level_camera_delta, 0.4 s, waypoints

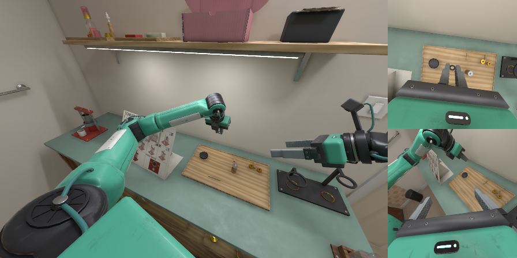R 268 272 279, -60 58 56, 78 25 57, 110. L 135 414 554, 24 91 35, 88 -4 -48, 14. Base. Camera 657, 0 58 81, 100 0 0

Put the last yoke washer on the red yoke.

R500500500500500500500 L374438550503493509497 B500500500
